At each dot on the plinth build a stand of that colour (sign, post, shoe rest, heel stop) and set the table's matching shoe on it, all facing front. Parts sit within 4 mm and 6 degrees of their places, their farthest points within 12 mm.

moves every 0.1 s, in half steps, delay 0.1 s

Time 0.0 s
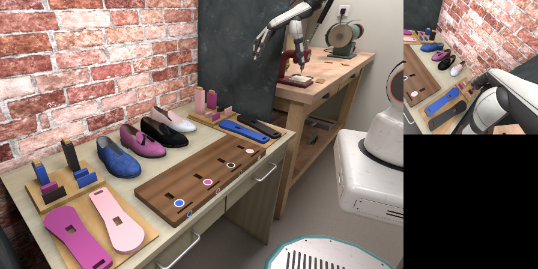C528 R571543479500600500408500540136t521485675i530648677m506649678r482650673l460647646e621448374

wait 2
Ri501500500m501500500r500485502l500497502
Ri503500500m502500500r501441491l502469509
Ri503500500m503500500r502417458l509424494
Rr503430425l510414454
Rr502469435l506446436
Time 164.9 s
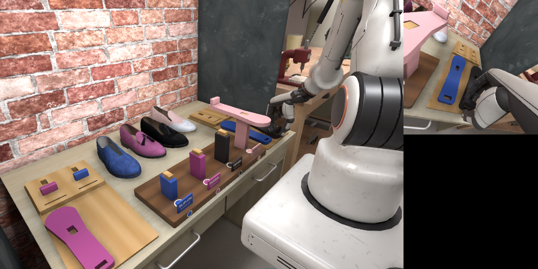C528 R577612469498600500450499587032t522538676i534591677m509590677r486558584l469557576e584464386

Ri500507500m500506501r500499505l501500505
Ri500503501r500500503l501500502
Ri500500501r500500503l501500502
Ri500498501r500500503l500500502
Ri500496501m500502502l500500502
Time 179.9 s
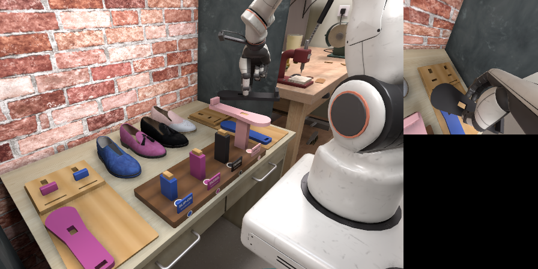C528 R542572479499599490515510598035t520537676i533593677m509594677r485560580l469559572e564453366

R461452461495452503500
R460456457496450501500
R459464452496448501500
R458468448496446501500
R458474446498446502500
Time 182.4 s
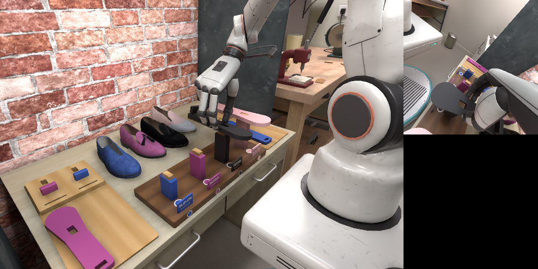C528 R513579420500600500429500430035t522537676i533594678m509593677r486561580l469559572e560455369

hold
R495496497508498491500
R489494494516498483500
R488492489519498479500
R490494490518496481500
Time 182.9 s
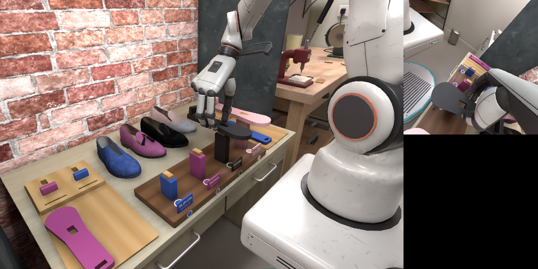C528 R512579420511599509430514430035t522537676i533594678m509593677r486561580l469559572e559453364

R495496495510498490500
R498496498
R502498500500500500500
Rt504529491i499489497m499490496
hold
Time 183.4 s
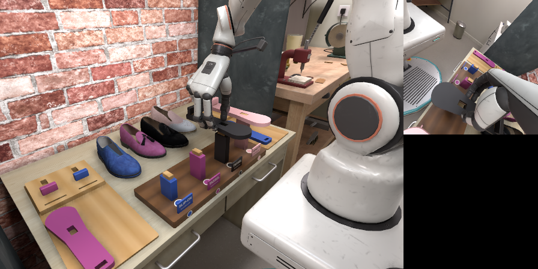C528 R512578420516598513432521430035t522537676i533594678m509593677r486561580l469559572e558452361

hold
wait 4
R502500500
R502504502498500500500
R501508504
R502508502498500500500
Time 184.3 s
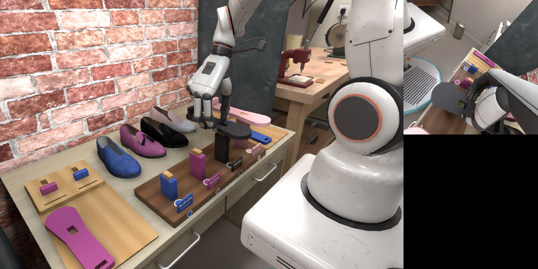C528 R512579420516598512432520429035t522537676i534594678m508594677r486561580l469559572e558453363

R502508500
R502508500
R502508498
R502512498
R502514498
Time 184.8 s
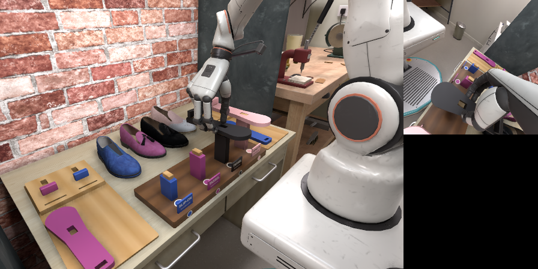C528 R512581420516598512432520429035t522537676i533594677m508593677r486561580l469559572e557453365

R502516498
R505516497
R505518497t503530491i499490498m500491498
R503514497t502527492i498489497m500489496
R503514497t500513496i499490497m500490497
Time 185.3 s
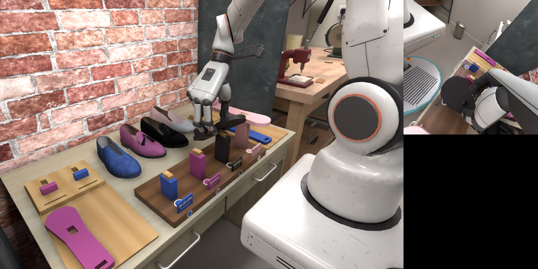C528 R512584421516598512432520429010t523555672i533587676m508587675r486561580l469559572e556454366

R503514497t501510497i499491498m500492498
R500498500t502511497m500492498
R504498499t504514496i499492499m500492498
Rt504515495i499490497m500492497
Rt504515495i499489497m500491497
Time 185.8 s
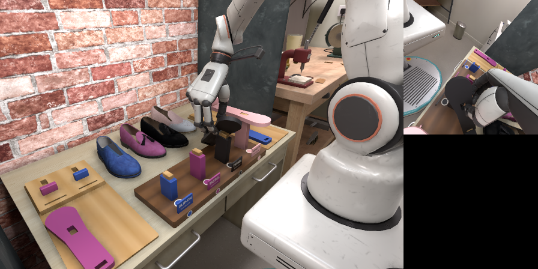C528 R511584421516598512432520429007t521555673i533585677m508584676r486561580l469559572e556454366

Rt504516495i498489497m500490497
Rt505517495
Rt505518494i498488496m499490496
R502500498
R502498498
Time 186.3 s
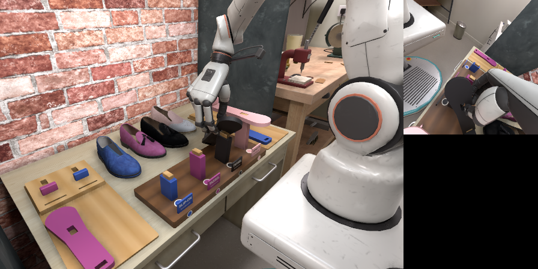C528 R512584421516598512432520429007t521555673i533584677m509583677r486561580l469559572e557454366

hold
hold
R500492498t506519494m500490496
R498484500
R498482502
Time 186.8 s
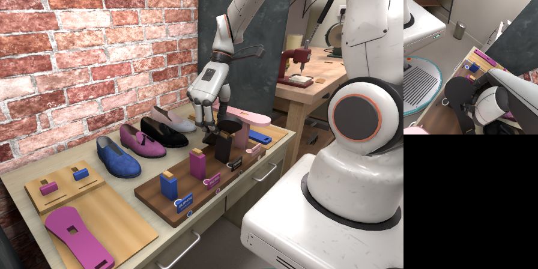C528 R511583421516598512432520429005t523556674i534584677m509581676r486561580l469559572e557454365

R497482503t503520492i497485495m499491496
R497480503
R495478503
R492478500
R490478498
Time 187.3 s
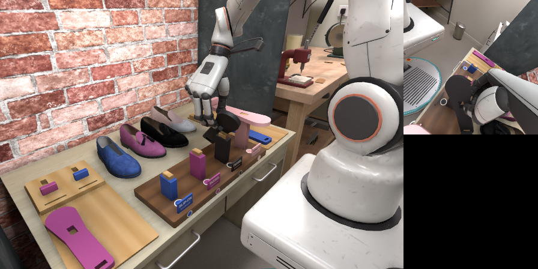C528 R510578421516598512432520429005t524556674i533584677m508580676r486561580l469559572e557453363

R491476496
R493476496
hold
R498494500
hold
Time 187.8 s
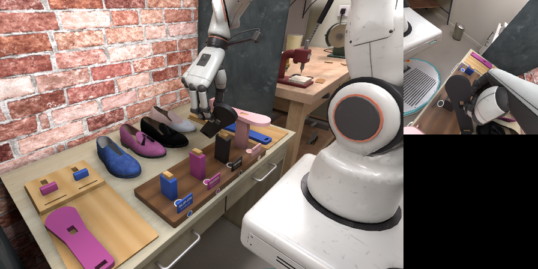C528 R508573421516598512432520429005t524556674i533584677m508580676r486561580l469559572e558452362

hold
R502484498
R500468498t502521492i498485495m500492497
R493470496503502497500
R483484492509506494500
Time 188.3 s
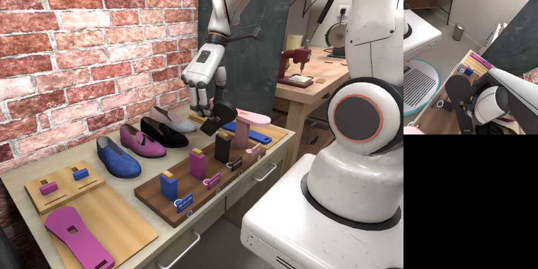C528 R508569421516598512432520430005t524556674i534584678m508580676r486561580l469559572e559452359

R463500484519514486500
R446510474527520481500
R437514468529524478500
R437514468529524478500
R435518468529526478500
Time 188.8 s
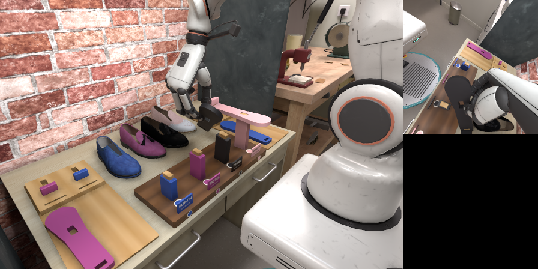C528 R496571416536589527427545448005t524556674i534584678m508580677r486561580l469559572e555451353

R435520468528526475500
R434522465526528473500
R434524465527532471500
R435526462526534467500
R435526460524534464500
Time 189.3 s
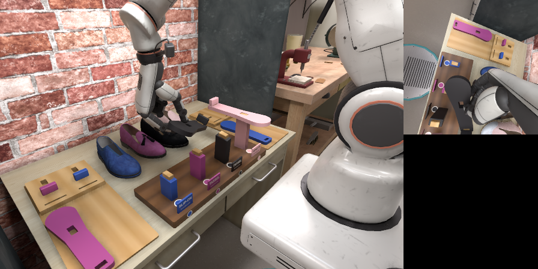C528 R480576408567567531434574484005t524556674i534584678m508580677r486561580l469559572e533459356

R441526459522536466500
R450522459520536465500
R454520457516536464500
R461520451513540466500
R468518440512546464500
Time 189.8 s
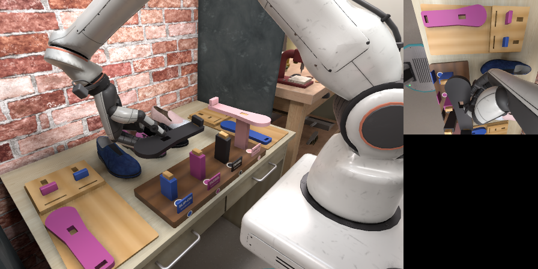C528 R466580395593536511463591517005t524556674i534584678m508580677r486561580l469559572e504482358

R479516428507550465500
R487514417505554468500
R499510410505560475500
R508508406508564483500
R508506424511560494500
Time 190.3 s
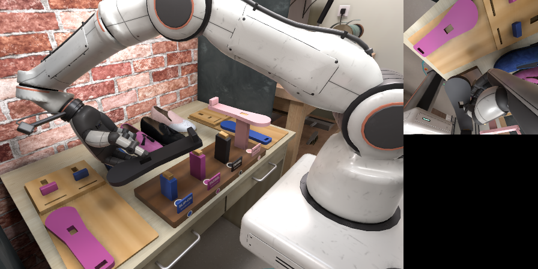C528 R461584370592511463502594533005t524556674i534584678m508580677r486561580l469559572e493500360

R499508445515554505500
R486514470521546515500
R475520491529542518500
R463526509535538520500
R455530521539536519500
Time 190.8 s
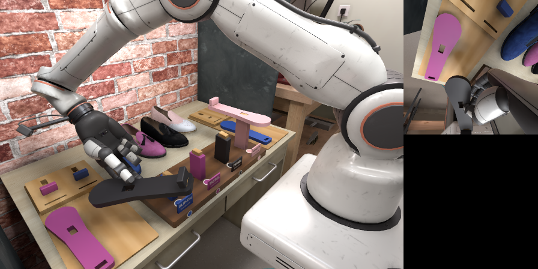C528 R455589358566528431513587548005t524556674i534584678m508580677r486561580l469559572e499490361

R451532530542534515500
R449532536543534511500
R454532533540534506500
R464530527536534502500
R483520515525530497500
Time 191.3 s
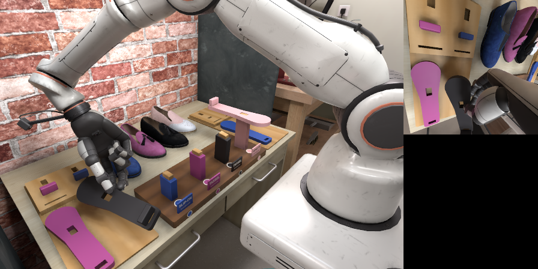C528 R440601367540560430526566571005t524556674i534584678m508580677r486561580l469559572e498491360

R502508500513528497500
R509502496505518497500
R507498497
R504498501500500500500
hold
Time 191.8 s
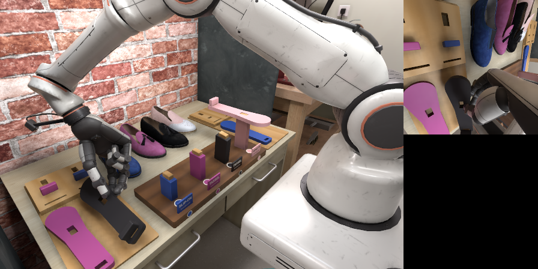C528 R439603367530565430540558571005t524556674i534584678m508580677r486561580l469559572e498491360

hold
R500500500
R500504498500500498500
R500508498
R500508498500500498500
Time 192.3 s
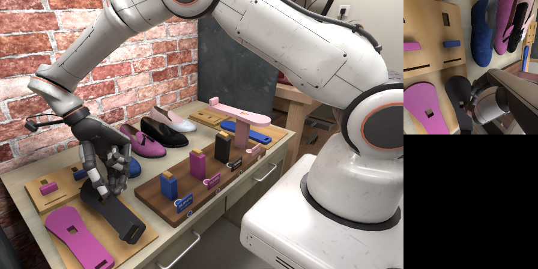C528 R439604367530565430540557571005t524556674i534584678m508580677r486561580l469559572e497492360

R500508498498500498500
R500508498498500498500
R500508500500500498500t501522491
R502508500
R502508500
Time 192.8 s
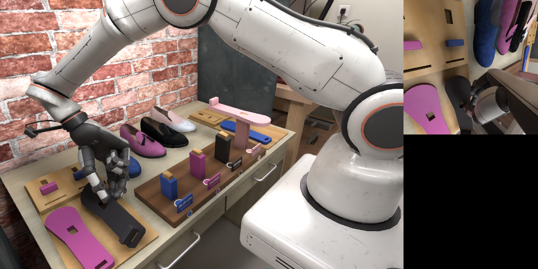C528 R438607367532565431542556571005t524556674i534584678m508580677r486561580l469559572e495495360

R502508500
R502508500
R504508499
R504504499500500500500
hold
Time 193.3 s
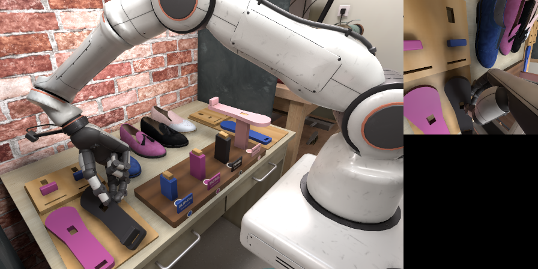C528 R438610367532564430542556571004t522557674i534584678m508581677r486561580l469559572e495497360

Rt504520492i497484494
hold
R502500500t504517493i497486495m500492496
R502500498t501507497i499494498m500497498
R505500497t500499500i500501500m500501500
R504498499i500501500
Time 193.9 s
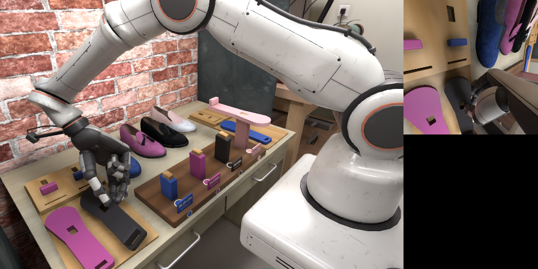C528 R439610366532564430542556571006t522556674i534585678m509582677r486561580l469559572e495497360

R506496501t500498500i500501500m500502500
R505496505t500498500i500501500m500502500
R507496508t500495500i500504499m500505500r500500501l500500501
R507496508t500489501i499508499m500509500r500500504l500499502
R509494508t500489502i499508499m500508500r500498505l501497508
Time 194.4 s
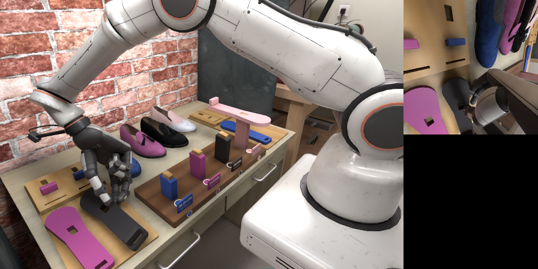C528 R440610368532564431542556571018t522550674i534591678m509588677r486561581l469559573e495496360

R508494510t499491502i499506500r500497509l501498505
R508494510i500500501l502497505
R506496509t500497501i500497501r500501505l501498504
R506496509m500501500r500500503
R509496508r500500503l500500503
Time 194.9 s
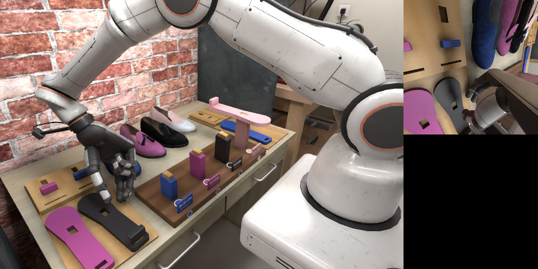C528 R441609370532564431542556571032t521540676i533593678m509593678r486559591l470554582e496495362

R509494508
Rr500499502l501501502
hold
Rl500501501
hold
hold
